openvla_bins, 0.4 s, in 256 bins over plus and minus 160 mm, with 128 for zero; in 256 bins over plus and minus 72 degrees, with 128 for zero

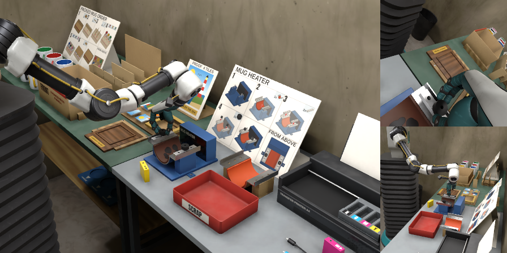R -100 14 1736, 0 88 48, -87 -23 43, 24, tips 15 27 124, 24 65 125, 6 66 124, -10 43 55, -22 42 51. Base. Camera 952, 0 -88 -48

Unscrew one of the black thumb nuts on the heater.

129 128 128 128 186 159 76 128 124 128 128 130 128 128 131 128 128 127 129 128 127 128 128 128 128
